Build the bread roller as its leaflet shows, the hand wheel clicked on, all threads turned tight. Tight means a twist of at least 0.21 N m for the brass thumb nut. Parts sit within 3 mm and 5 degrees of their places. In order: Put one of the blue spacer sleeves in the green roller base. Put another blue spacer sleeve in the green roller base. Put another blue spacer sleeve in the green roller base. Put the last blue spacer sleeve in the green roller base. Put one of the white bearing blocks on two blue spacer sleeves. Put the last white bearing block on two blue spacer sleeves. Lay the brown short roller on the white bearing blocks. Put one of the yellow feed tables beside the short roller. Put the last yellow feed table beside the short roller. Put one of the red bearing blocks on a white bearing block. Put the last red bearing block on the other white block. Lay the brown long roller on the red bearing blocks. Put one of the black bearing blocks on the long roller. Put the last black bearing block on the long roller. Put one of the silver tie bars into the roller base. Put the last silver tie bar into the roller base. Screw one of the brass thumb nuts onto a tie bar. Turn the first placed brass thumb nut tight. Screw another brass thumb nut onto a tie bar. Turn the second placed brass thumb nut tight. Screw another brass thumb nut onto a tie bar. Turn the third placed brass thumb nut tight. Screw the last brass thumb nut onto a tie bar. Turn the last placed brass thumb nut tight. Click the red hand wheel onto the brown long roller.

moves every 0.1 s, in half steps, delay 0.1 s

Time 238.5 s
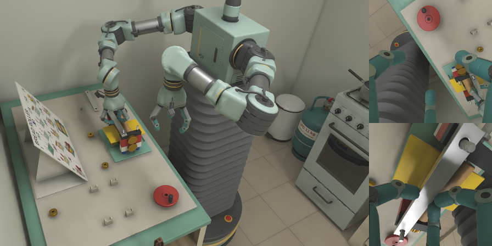C539 R448726517512599502587489549017t500476633i509509628m493509629e436654585 L503670453500600500413500451078t500547646i540476647m459477647e559623412

hold
Ri501493498m499491498
hold
hold
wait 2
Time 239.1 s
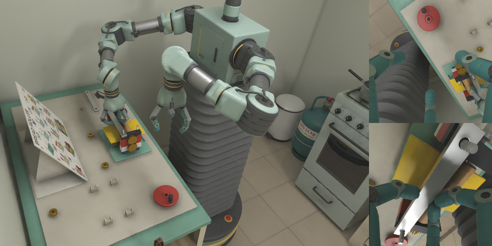C539 R448727517512599502587489549017t500476633i509509628m493509629e436654585 L503670453500600500413500451078t500547646i540476647m459477647e559623412

hold
R500498504
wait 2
Rt500508496i500497499m500496499
Rt500502499i500499500m500499500
Rt500499500i501500500m499500500
Rt500497500i502501500m498501500
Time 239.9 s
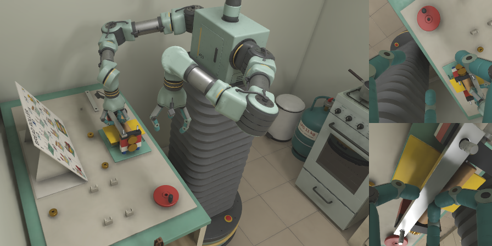C539 R448727517512599502587489549018t500475633i509510629m493510630e436654585 L503670452500600500413500451078t500547646i540476647m459477647e559623412

Rt500496500i504502500m497502500
Rt500495500i506503501m493503501
Rt500492502i513505503m484506502
Rt500496500i513504503m484505502
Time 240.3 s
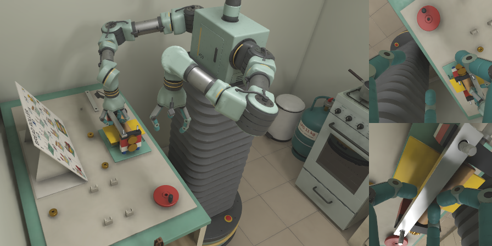C539 R448727517512599502587489549032t500469633i516513630m485513630e436654585 L503670453500600500413500451078t500547646i540476647m459477647e559623412

Ri510503502
Rt500501499i506502501m494501501
Ri503501501m497500501
Ri502500501
